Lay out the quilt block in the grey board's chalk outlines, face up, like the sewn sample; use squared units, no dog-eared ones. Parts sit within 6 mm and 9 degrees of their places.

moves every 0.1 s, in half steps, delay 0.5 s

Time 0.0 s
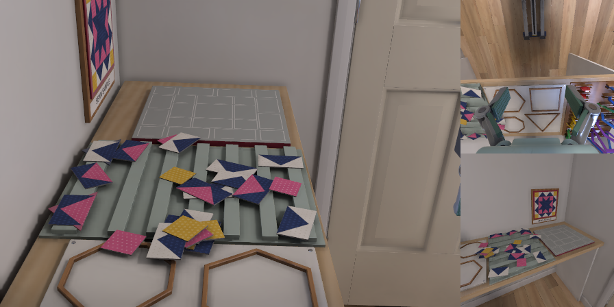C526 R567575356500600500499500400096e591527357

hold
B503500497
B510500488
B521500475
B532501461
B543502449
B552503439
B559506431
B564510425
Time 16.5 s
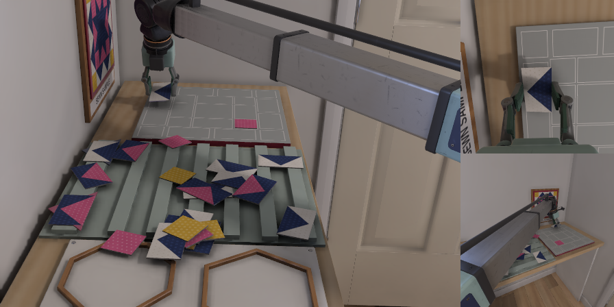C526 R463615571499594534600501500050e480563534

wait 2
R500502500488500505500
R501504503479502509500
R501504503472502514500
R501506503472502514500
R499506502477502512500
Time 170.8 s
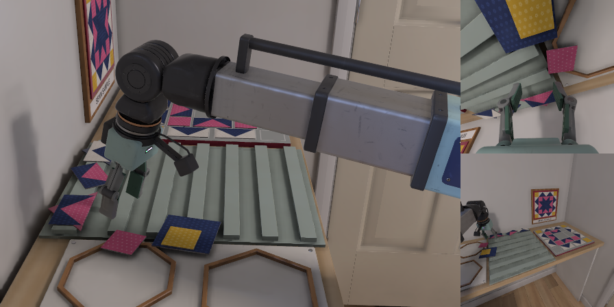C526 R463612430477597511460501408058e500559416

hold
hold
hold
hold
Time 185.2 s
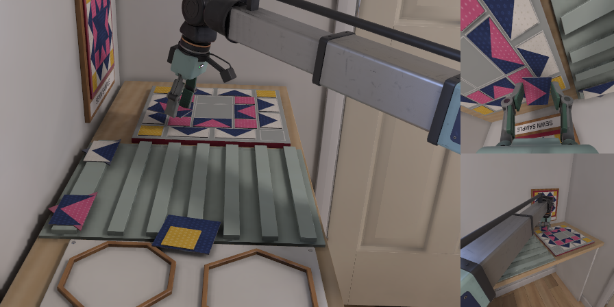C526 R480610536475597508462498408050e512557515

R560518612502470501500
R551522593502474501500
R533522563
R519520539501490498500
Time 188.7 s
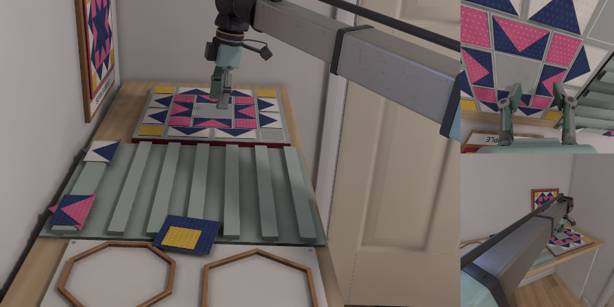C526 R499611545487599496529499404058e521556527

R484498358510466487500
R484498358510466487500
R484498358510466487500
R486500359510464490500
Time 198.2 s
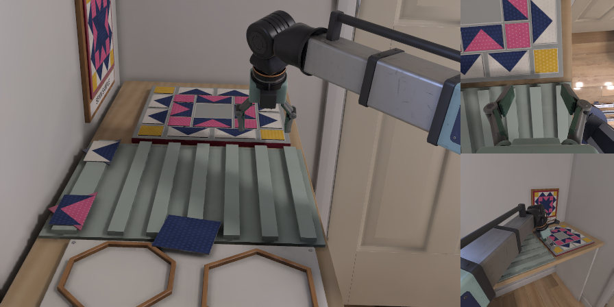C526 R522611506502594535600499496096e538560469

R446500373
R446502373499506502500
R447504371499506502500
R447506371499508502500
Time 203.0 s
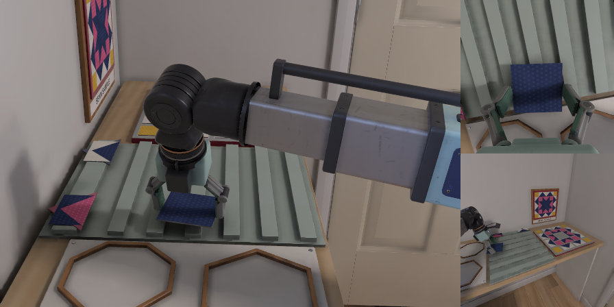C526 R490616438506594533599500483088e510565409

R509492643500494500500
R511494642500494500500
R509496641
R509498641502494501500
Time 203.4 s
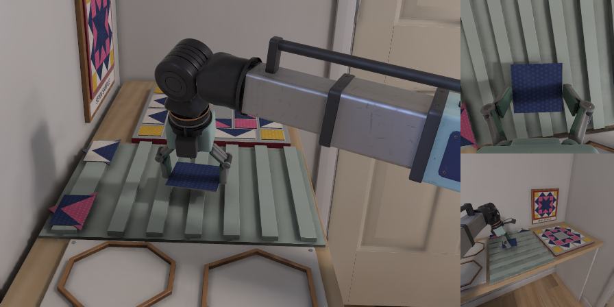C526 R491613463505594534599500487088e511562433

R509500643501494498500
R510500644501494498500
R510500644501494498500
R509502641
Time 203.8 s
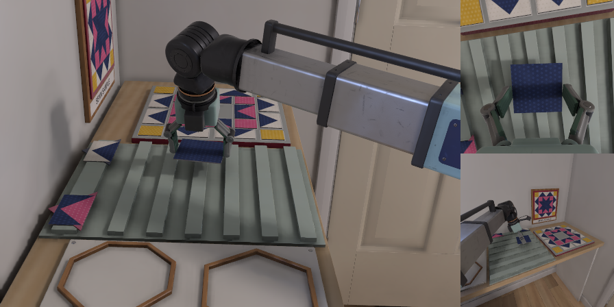C526 R492612486504594533599500490088e511560453

R509504641502494501500
R509506643
R510510644500494500500
R509512643500494500500
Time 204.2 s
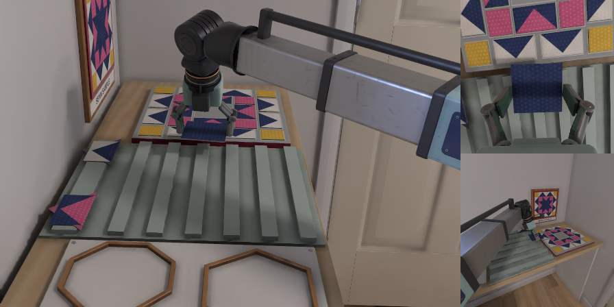C526 R493612509503594534600499493088e511560474

R509516638500494500500
R509518622
R507520601500496500500
R504520569
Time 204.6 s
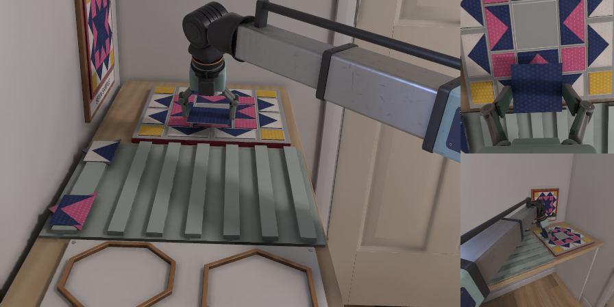C526 R495613532502594534600499496088e511561495

R504516541
R501512519
R501506507
hold
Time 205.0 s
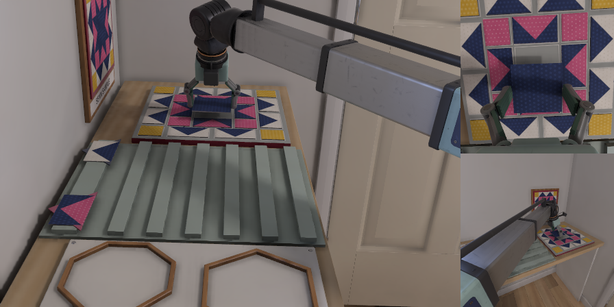C526 R496616552501594534600499499088e511563515

hold
hold
hold
hold
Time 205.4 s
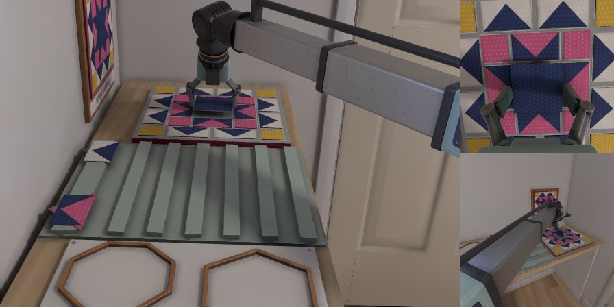C526 R496618558501594534600499499088e511565520

R500508500
R501514498502500501500
R501518498
R501514498502500501510
hold
R500504500
hold
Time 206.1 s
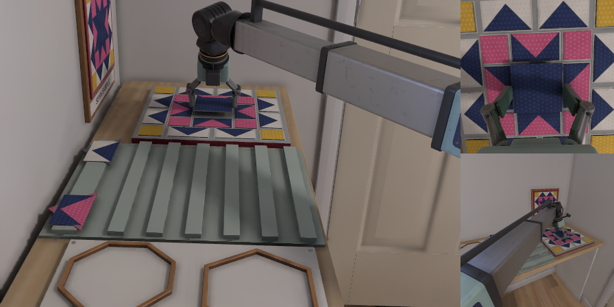C526 R496618558501594534600499499088e511565520

hold
hold
R501486498498500499500
R500468496
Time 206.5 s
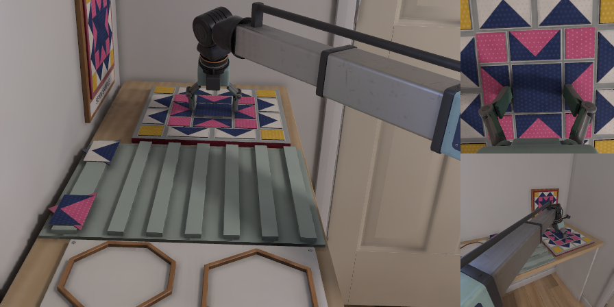C526 R496621558500594534600500499095e512568519

R499442490496500500500
R498422483493500501500
R497400480490500501500
R498384476488500500500
R497374473488500500500
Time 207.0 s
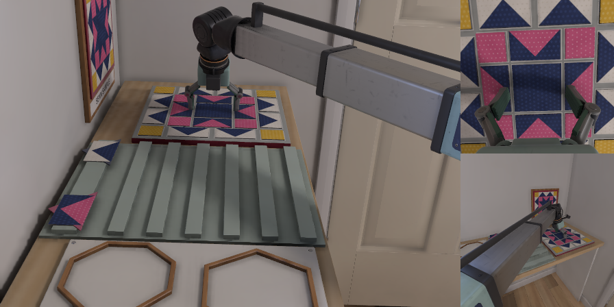C526 R496619558501594534600499499096e512566519

R496370470487500499500
R496370470486500501500
R498372471486500501500
R499388474488500500500
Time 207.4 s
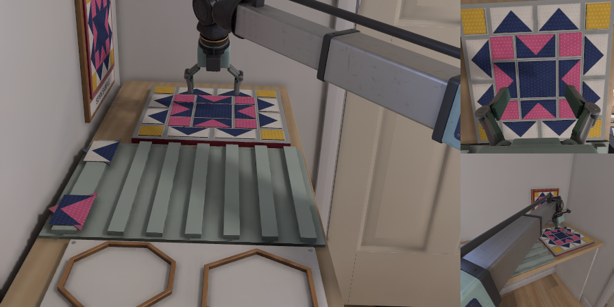C526 R496605555500595530600500499096e512553519

R498406478491500500500
R497434485493500501500
R499456490
hold
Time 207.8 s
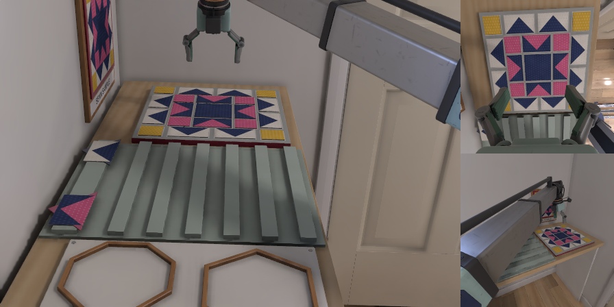C526 R495584550500597523600500499096e511533518

R499490497498500499500
hold
hold
hold
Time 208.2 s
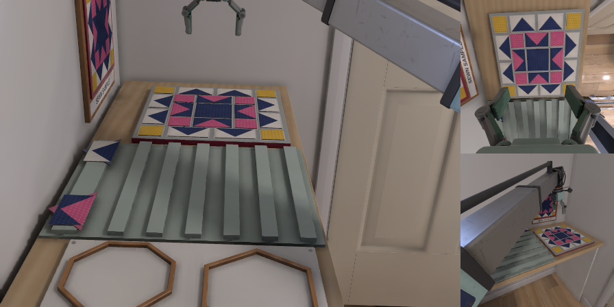C526 R495571547500598519600500499096e511521518

hold
hold
hold
hold
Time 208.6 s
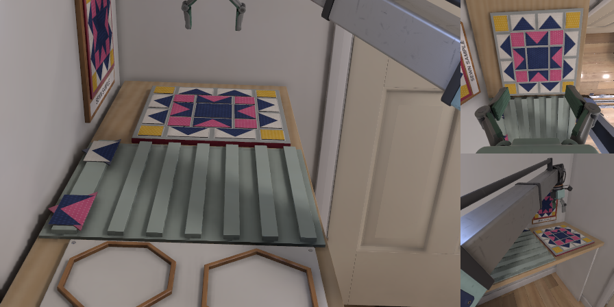C526 R495570547500598518600500499096e511520518

hold
hold
hold
hold
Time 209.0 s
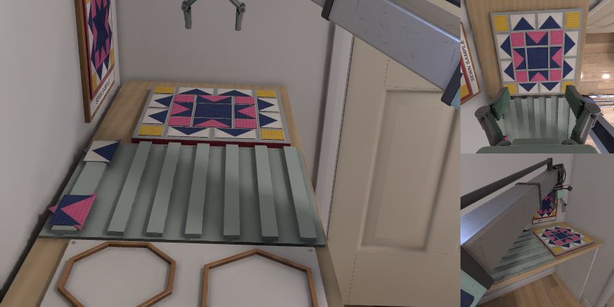C526 R495570547500598518600500499096e511520518

hold
hold
hold
hold
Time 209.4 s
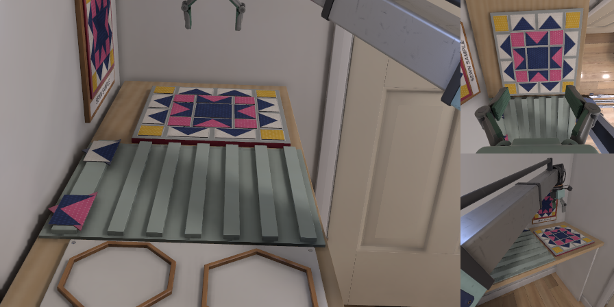C526 R495570547500598518600500499096e511520518

done
